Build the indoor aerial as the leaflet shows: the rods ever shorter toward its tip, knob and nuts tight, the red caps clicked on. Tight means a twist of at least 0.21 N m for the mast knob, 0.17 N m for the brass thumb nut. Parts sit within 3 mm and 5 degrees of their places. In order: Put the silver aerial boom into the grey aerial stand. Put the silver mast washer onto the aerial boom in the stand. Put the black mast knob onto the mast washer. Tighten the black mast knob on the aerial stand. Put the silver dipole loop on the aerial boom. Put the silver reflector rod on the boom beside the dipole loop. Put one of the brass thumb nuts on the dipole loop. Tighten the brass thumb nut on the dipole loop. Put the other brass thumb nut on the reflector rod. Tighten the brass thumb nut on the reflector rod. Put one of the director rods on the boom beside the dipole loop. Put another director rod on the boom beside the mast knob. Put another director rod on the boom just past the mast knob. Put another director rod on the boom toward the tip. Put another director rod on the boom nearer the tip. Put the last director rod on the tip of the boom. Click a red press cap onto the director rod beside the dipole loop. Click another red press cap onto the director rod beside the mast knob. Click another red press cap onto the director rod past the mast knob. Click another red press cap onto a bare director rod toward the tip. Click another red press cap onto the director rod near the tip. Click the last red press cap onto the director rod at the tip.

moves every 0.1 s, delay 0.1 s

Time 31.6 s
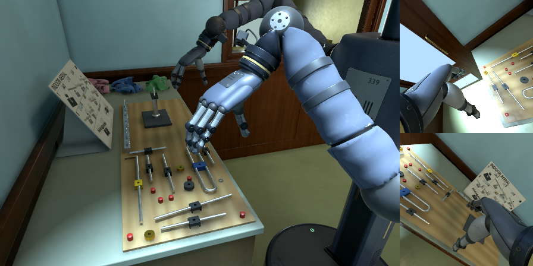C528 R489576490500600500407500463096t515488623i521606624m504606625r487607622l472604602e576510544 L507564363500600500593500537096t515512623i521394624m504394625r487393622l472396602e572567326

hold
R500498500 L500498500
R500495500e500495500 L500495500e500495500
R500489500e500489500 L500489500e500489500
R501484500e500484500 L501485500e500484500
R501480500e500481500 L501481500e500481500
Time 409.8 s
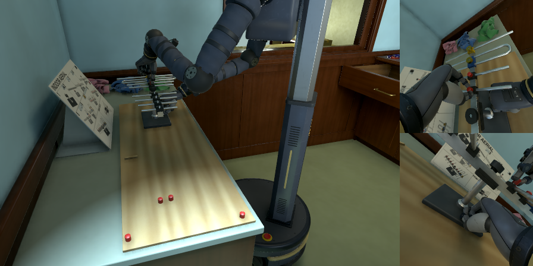C528 R454629536466593489410464475000t534568598i520542563m505540564r490537558l478537554e559573585 L442588540500600501559501419002t516465624i516442625m507455563r490457556l478458551e497562456

L498508501t503477491i504522491
L498509500m500500499
L498510500
hold
L498509500
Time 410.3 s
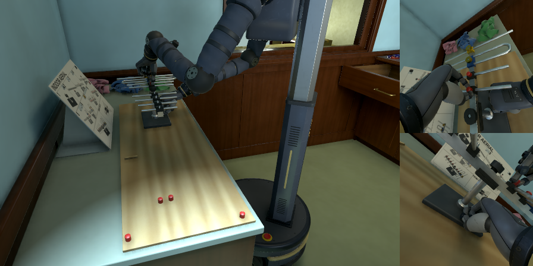C528 R454629536466593489410464475000t534568598i520542563m505540564r490537558l478537554e559573585 L442589541499600502559502419002t516466625i516444625m507455562r490457556l478458551e497562456

Rt499491508
hold
L498509500
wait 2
L498502500t501486496i502511496
Lt500499500i500501500
Lt500502500i500499500
Lt500502500i500498500
L498502500t500503499i499497499
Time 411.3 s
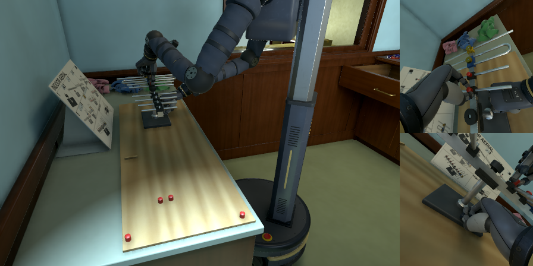C528 R454629536466593489410464475000t534568598i520542563m505540564r490537558l478537554e559573585 L442589541500600501559501419005t516469625i516442626m507455562r490457556l478458551e497562456

Lt500506500i499493500m500500502r500501502l500501501
Lt500504500i499491500m500501505r500503503l501502503
Rt498491508 Lt499502500i499494500m500503506r501503504l501502506
L499499499t499501500i500497500m500500505r500501506l500500504
L499489497m499499504l500500502
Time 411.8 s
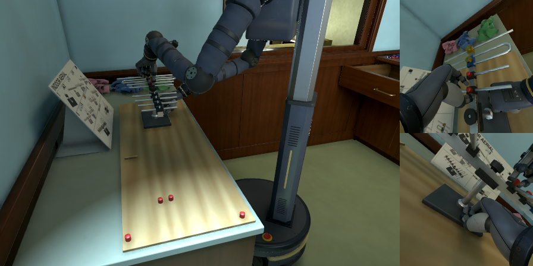C528 R454629536466593488410464475000t534568598i520542563m505540564r490537558l478537554e559573585 L442589541500600501559501419013t515473625i515433625m507457568r490460560l478460556e497562456

L500480492m499499504r500501503l500500502
L504480476m500500502r500500502
L508485458m500500502r500500502
Rt498490508 L510492449m500500502l501500501
L510497447r500500501
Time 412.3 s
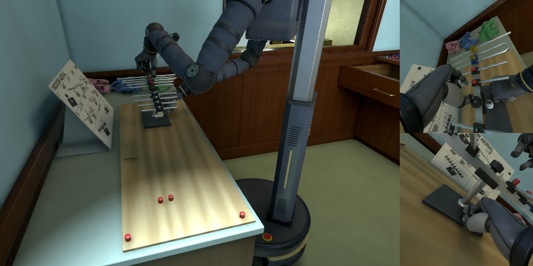C528 R454629536466593488410464475000t534568598i520542563m505540564r490537558l478537554e559573585 L445580527499600501559501419015t515474625i515432625m506456572r490460565l478460558e501556440

L510499447m500500502r500500501
L510500447l500501501e529473453
L511501447e532471457
L511501447e534470463
L510501447499501499500e538473469
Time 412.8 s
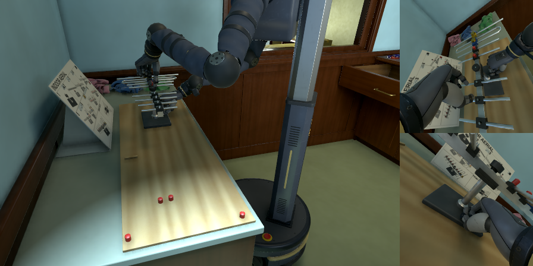C528 R454629536466593488410464474000t534568598i520542563m505540564r490537558l478537554e559574585 L453579494500600501559501419015t515474625i515432625m506456574r490460566l478461559e518541415

L510501447e541482479
L511503447
L511506447
L510508447
L510511447
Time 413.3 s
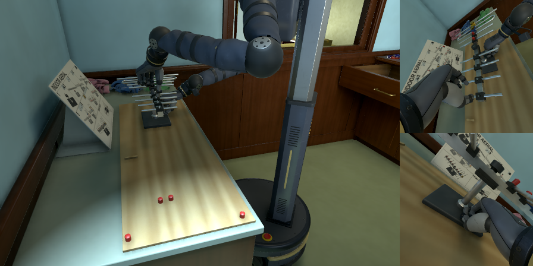C528 R454629536466593488410464474000t534568598i520542563m505540564r490537558l478537554e559573585 L459580468499600501558501419015t515474625i515432625m506456574r490460566l478461560e542535408

L510514447
L511517448
L510519450
L510521451
L509523451
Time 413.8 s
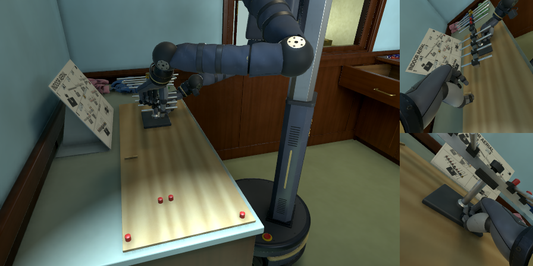C528 R454629536466593488410464474000t534568598i520542563m505540564r490537558l478537554e559573585 L466589436500600501559501419015t515474625i515432625m506456574r490460566l478461560e556536410

L510525452
L509526453499500500500
L509528454
L509528455
L508528455
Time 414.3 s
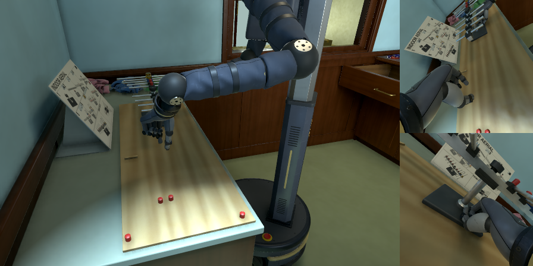C528 R454629536466593488410464474000t534568598i520542563m505540564r490537558l478537554e559573585 L473603410500600500559501419015t515474625i515432625m506456574r490460566l478461560e556539412

L508528456
L508528460
L505524470
L502520482
Rt499490509 L500511493
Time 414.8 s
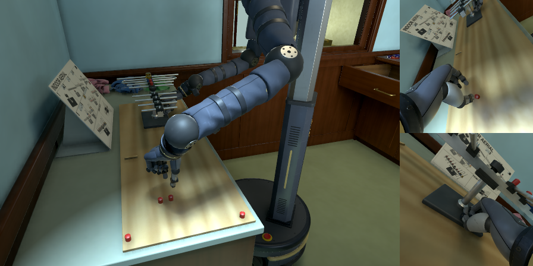C528 R454629536466593489410464474000t534568598i520542563m505540564r490537558l478537554e559573585 L477617391500600500559500419015t515474625i515432625m506456574r490460566l478461560e546542412

L499504499
L499501500
hold
Rt498489508 L499502500
L499509501
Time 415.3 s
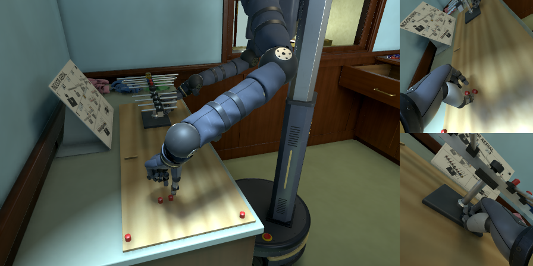C528 R454629536466593488410464475000t534568599i520542563m505540564r490537558l478537554e559573585 L477618391500600500559500419015t515474625i515432625m506456574r490460566l478461560e546542413

Rt498488509 L500517501
L499519501
L499516500t500495500i500503500
L499509500t500494500i500504500
Lt500494500i500504500
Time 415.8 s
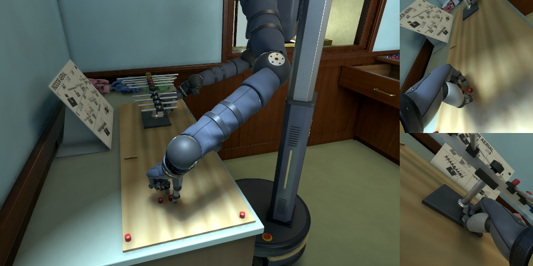C528 R454629536466593488410464475000t534567599i520542563m505540564r490537558l478537554e559573585 L478626391500600500559500419009t515469625i515435625m506456574r490460566l478461560e542545415

L498501500t500495500i500504500
Lt500495500i500504500
Lt500495500i500505500
Lt500495500i501505500
Rt499489509 Lt500497499i500502499
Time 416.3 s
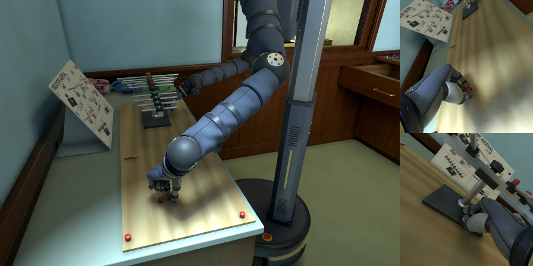C528 R454629536466593488410464475000t534567599i520542563m505540564r490537558l478537554e559573585 L477626391500600500559500419002t515465625i515439626m506456574r490460566l478461560e542545415

Lt501493497i501506498m500500498r500500498l501500499
L499499501t501488495i501510496m500500497r500500497l501500497
L498489503i502511496m500500497e508493495
L497479508m500500497r500500497l501500497
L494475522m500500497r500500497l501499497
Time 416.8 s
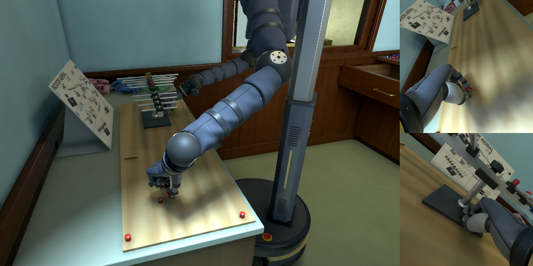C528 R454629536466593488410464475000t534567599i520542563m505540564r490537558l478537554e559573585 L477619394500600499559499419001t515464624i516440625m506456570r490460562l479461556e546543413

L491476536m500500497
L489476544m500500497r500500497l500500498
L489477546m500500497l500500498
L488478546m500500497r500499497l500500498
L487478546e506494497
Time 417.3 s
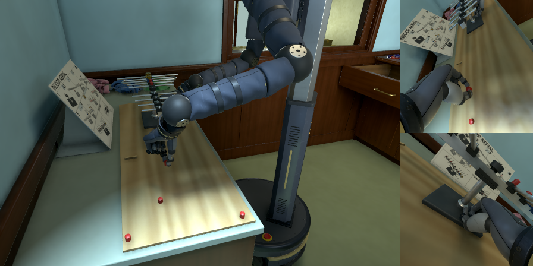C528 R454629536466593488410464475000t534567599i520542563m505540564r490537558l478537554e559573585 L471606418500600499559499419001t515464624i516440625m507456566r490460558l479460553e556540413

L488478547m500500497l500499499
L488477547
L488477546m500499498r499499499l500499499
L488478546
L488478546
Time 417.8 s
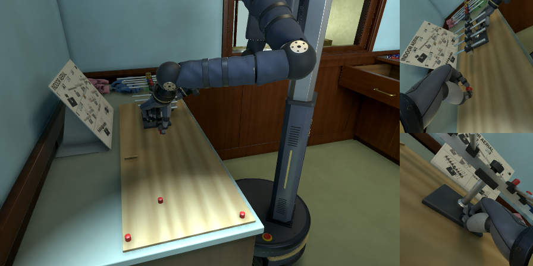C528 R454629536466593489410464475000t534567599i520542563m505540564r490537558l478537554e559573585 L466594441500600499559500419001t515464624i516440625m507455563r490459557l478459551e555538411

L488478546t501489497r500498499l500499499
Rt498489508 L488480547
L487481548
L487483549
L487485549
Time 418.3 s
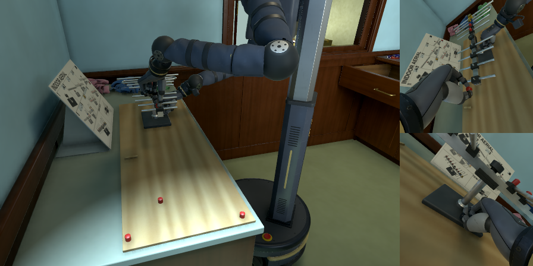C528 R454629536466593489410464475000t534567599i520542563m505540564r490537558l478537554e559573585 L460583468500600499558500419001t515464624i516440625m507455563r490457556l478458551e541538409

L487489550
L487493551
L487497551
L487502551e459516522
L487506549e466526531
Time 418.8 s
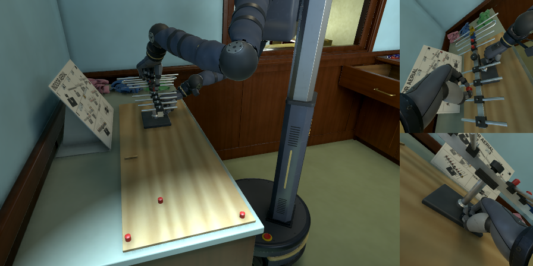C528 R454629536466593489410464475000t534567599i520542563m505540564r490537558l478537554e559574585 L454579495500600499558499419001t515464624i516440625m507455563r490457556l478458550e517541415

L488509546
L491512535
L494513522
L497509510
L498503503
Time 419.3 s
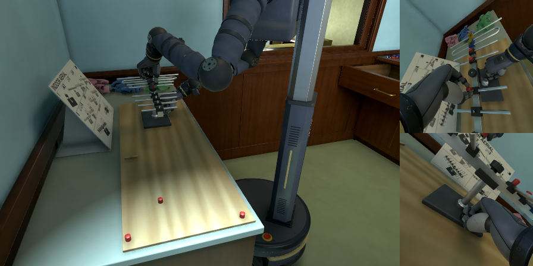C528 R454629536466593488410464475000t534567599i520542563m505540564r490537558l478537554e559574585 L450584511500600500559500419001t515464624i516440625m507455563r490457556l478458550e508551428

hold
L498501500
hold
L498503499
L499504499
L499504499500500499500
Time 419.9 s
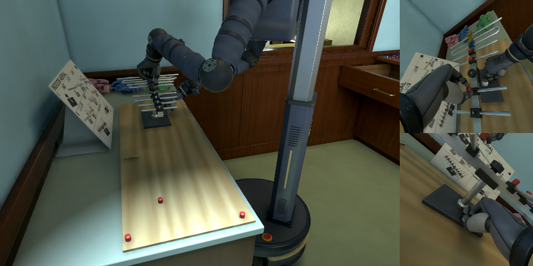C528 R454629536466593488410464475000t534567599i520542563m505540564r490537558l478537554e559573585 L450585511500600500558500419001t515464624i516440625m507455563r490457556l478458550e509551428

L498504500
L498504500
L498503501
L498503500
L498504500
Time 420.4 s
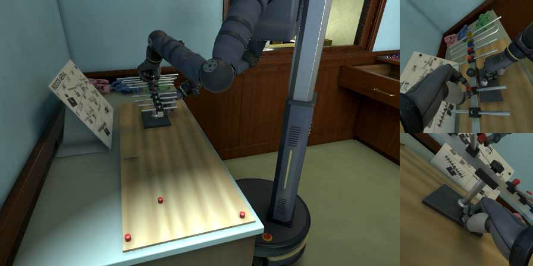C528 R454629536466593488410464475000t534567599i520542563m505540564r490537558l478537554e559573585 L450586511500600500558500419001t515464624i516440625m507455563r490457556l478458550e509551428

L499505500
L499506501
Rt499490509
L498502500
hold
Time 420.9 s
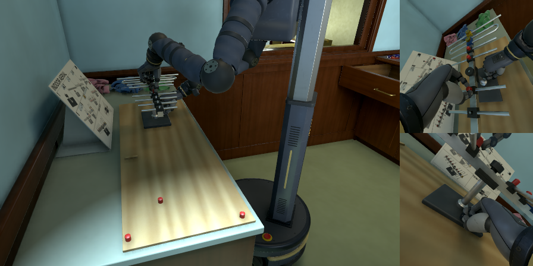C528 R454629536466593488410464475000t534567599i520542563m505540564r490537558l478537554e559573585 L450588511501600500558500419001t515464624i516440625m507455563r490457556l478458550e510552428

Lt502489496
Rt499490507 Lt503486495i502513496l500500501
L498504500t503479492i503520493
L498507500t503478491i504521491
Rt499489509 L499508500i504521491
L499509500l501500500
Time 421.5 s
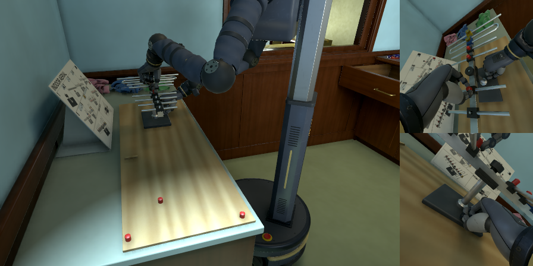C528 R454629536466593489410464475000t534568598i520542563m505540564r490537558l478537554e559573585 L450589511500600500558500419000t516463624i520441625m507455563r490457556l478458551e510552428

L498508500
Rt498489509 L497507500
R502516503 L497508499
L498509499
hold
R502516504
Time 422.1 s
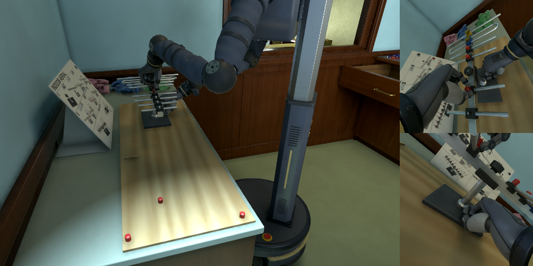C528 R454629536466593488410464475000t534568599i520542563m505540564r490537558l478537554e559573585 L451590512500600501558501419000t515463624i519443624m507455563r490457556l478458551e511552428

Lt505478491i501517493
hold
L497502500500500500500
hold
hold
hold
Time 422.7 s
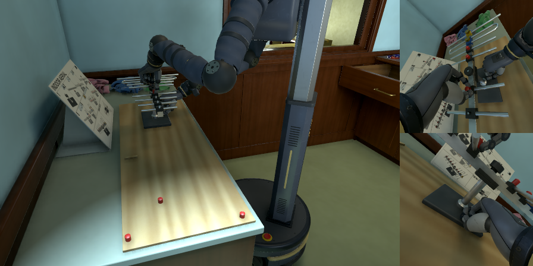C528 R454629536466593488410464475000t534568599i520542563m505540564r490537558l478537554e559574585 L451589511499600501558501419000t516463624i519442624m507455563r490457556l478458551e511552428

L498501500
Rt499489508 Lt505478491i501518493
hold
hold
L498502501i499519491
Rt499489509 L498501500
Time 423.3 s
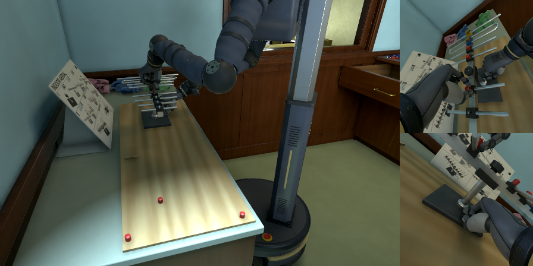C528 R454629536466593488410464474000t534567599i520542563m505540564r490537558l478537554e559573585 L451589511499600501558501419000t517462624i520442625m507455563r490457556l478458551e511552428

hold
Li503518493
hold
L497503500t502487495i502511496
L497507500500500499500t500498499i500502499
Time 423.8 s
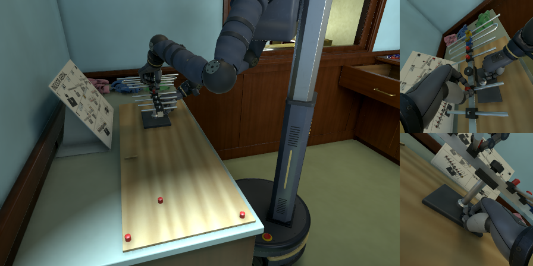C528 R454629536466593488410464475000t534567599i520542563m505540564r490537558l478537554e559573585 L451589511499600501558501419000t519463624i516442625m507455563r490457556l478458551e511552428

L497509499499500499500t500501500i500499500
Lt499502500i499497500
L498506498t499503500i499496500
L498500498t499508500i500492501m500500502r500501501l500501501
L498493499t497510500i499490501m500499504r500500503l500500503
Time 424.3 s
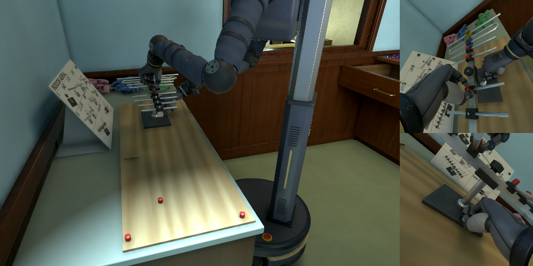C528 R454629536466593488410464475000t534567599i520542563m505540564r490537558l478537554e559573585 L451590511500600500558500419004t519466624i516439624m507455563r490457556l478458551e510552428

L498487500m500501505r500501504l500501504
L498488500t498503500i500499500m500502507r500503505
L498494500i500502500r500503504l501502505
Lt499499500m500501505r500502504l501502503
R503515503 Lr500500502l501501503
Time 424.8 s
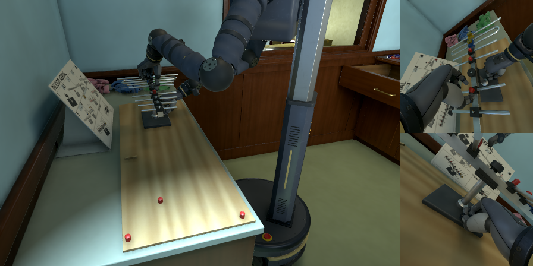C528 R454629536466593488410464474000t534567599i520542563m505540564r490537558l478537554e559573585 L451584511500600500558500419015t516474624i515432625m507457571r490460563l478460557e509551427

Lr500500502
hold
L499501500t500497500i500504500m499500501r500499502l500500501
L500501498
L501501496500499499500t500497500i500504500
Lt499497500i500504500
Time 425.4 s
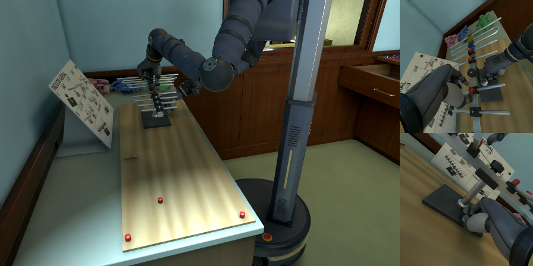C528 R454629536466593488410464475000t534567599i520542563m505540564r490537558l478537554e559573585 L451584510500600500559500419009t516471624i515436625m506457574r490460566l479461560e509550426

L499503499500500500500t499497500i500504500
L499504500i500504500
Rt499490508 L499504500t500497500i500504500
Lt500497500i500504500
Lt500497500
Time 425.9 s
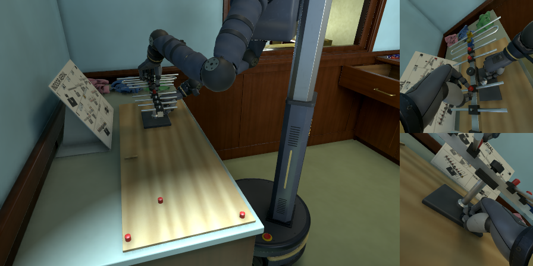C528 R454629536466593488410464475000t534567599i520542563m505540564r490537558l478537554e559573585 L451585510500600500559500419003t515467624i516442625m506457574r490460566l479461560e510550426

Lt500497500i500501500
Li500501500
L498503500t500496499i501507498m500500499r500500499l500500499
L498505500t500496498i501508497m500500498r500500497l500500498
L498508500m500500497
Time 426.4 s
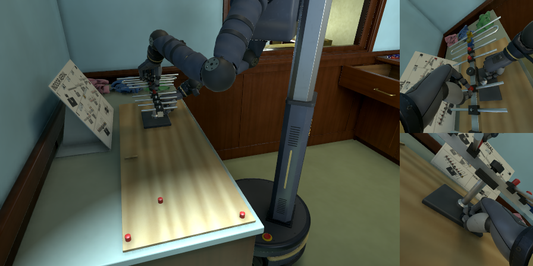C528 R454629536466593488410464475000t534567599i520542563m505540564r490537558l478537554e559573585 L451586510500600500559501419000t515461623i516444625m506457573r490460565l478461559e510550426

L499509499i501506498r500500497l501499498
L500510498m500500497
L500510497r500499499l500500499
R502515504 L501511497l500500499
L501512497
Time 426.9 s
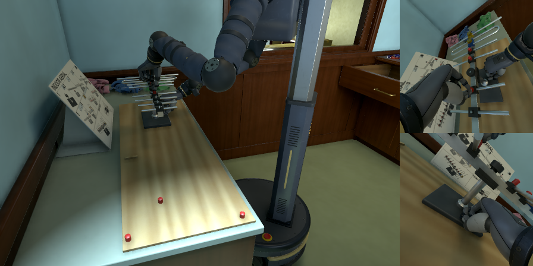C528 R454629536466593488410464475000t534567599i520542563m505540564r490537558l478537554e559573585 L451586511499600501559502419000t515460622i516446624m506457570r490459562l479460557e510551427

Rt498490508
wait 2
L499502498499500499500i501503499
L500501497498500498500t500504501i500498500m500500502r500501501l500500501
L500498497t500510502i499491501r500500502l500500502
L500495498t500512502i498488501m500500502
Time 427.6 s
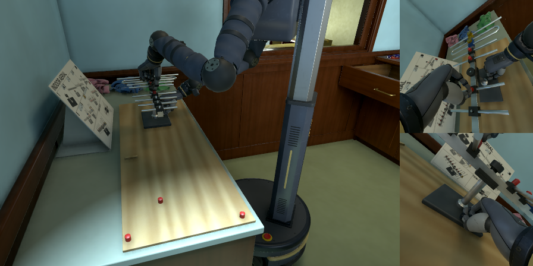C528 R454629536466593488410464475000t534567599i520542563m505540564r490537558l478537554e559574585 L451585510500600500559500419000t515464623i516443625m506457571r490459563l478460557e510550426

L498495500500500499500m500500502r500500502l500500502
Lm500500502
Lm500500502r500500502
Lr500500501l500501501
hold
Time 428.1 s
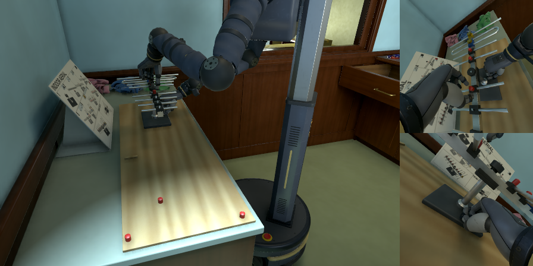C528 R454629536466593488410464474000t534567599i520542563m505540564r490537558l478537554e559573585 L451584510500600500559500419013t515473624i515434626m506457574r490459566l478461560e509550426

hold
Ll501500500
hold
L498501501
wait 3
L498492497t500501500i500499500
L499484490
L502487474500499500500
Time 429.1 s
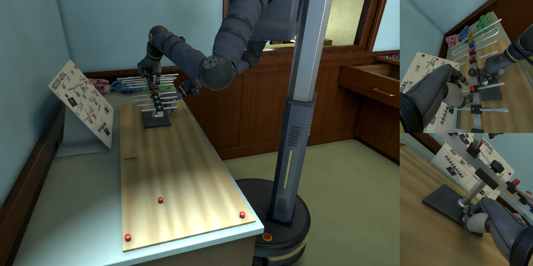C528 R454629536466593488410464474000t534567599i520542563m505540564r490537558l478537554e559573585 L451580508500600500559500419014t515473624i515433626m506456574r490459566l479461560e509547424

L505496458500498500500
L506500451e533473467
L506503450500498499500e538480475
L505507450e541488483
L505510450500498500500
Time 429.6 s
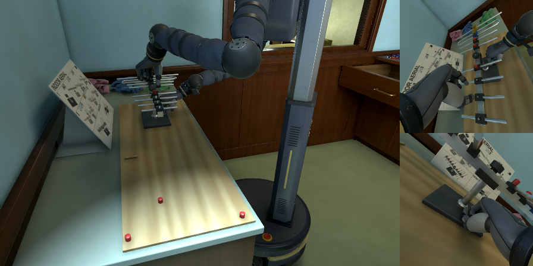C528 R454629536466593488410464474000t534567599i520542563m505540564r490537558l478537554e559573585 L456579482500600501562500421014t515474624i515433626m506456574r490459566l479461560e527535409

L506513450499498500500
L506516451499498499500
L505517452500498499500
L505518452500498500500
L505519452499498500500
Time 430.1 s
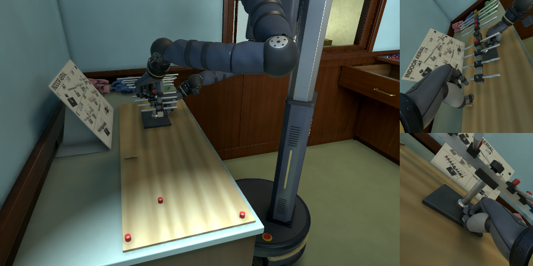C528 R454629536466593488410464474000t534567599i520542563m505540564r490537558l478537554e559573585 L460587455500600501565501424014t515474624i515433626m506456574r490459566l479461560e547535409

L505520453499498499500
L505521453499498499500
Rt499491508 L505521453499498500500
L505521454500498500500
L505521454500498499500
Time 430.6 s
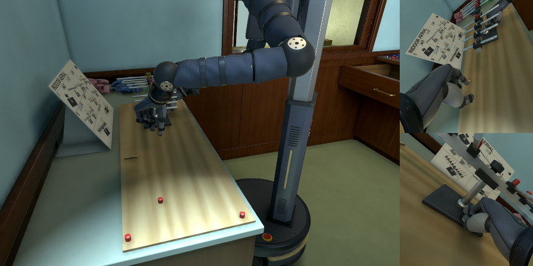C528 R454629536466593488410464474000t534567599i520542563m505540564r490537558l478537554e559573585 L464598429500600501568501426014t515474624i515433626m506456574r490459566l479461560e555537411

L505521454499498499500
L505521453499498500500
L505522453500498500500
Rt498491508 L505521454500498500500
L505521456499498500500
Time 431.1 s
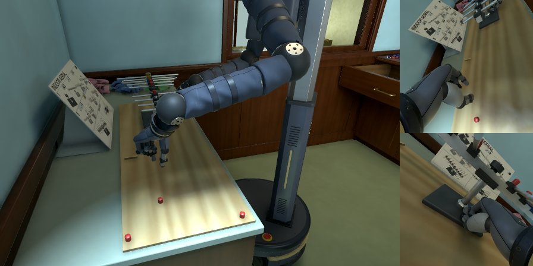C528 R454629536466593488410464474000t534567599i520542563m505540564r490537558l478537554e559573585 L468611400500600501571501429014t515474624i515433626m506456574r490459566l479461560e551540412

L504521460499498500500
L502519471
L501517483
L500511492
hold
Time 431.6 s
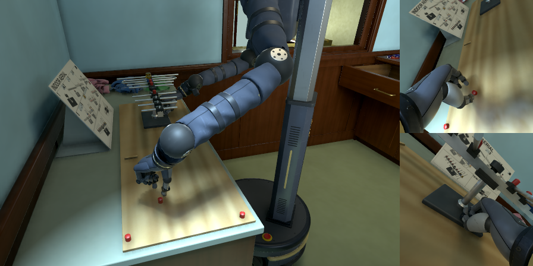C528 R454629536466593488410464474000t534567599i520542563m505540564r490537558l478537554e559573585 L470619388499600501572501430014t515474624i515433626m506456574r490459566l479461560e543542413

hold
Rt498490508
L499502500
L499509500
L498516501499499499500
L498517501
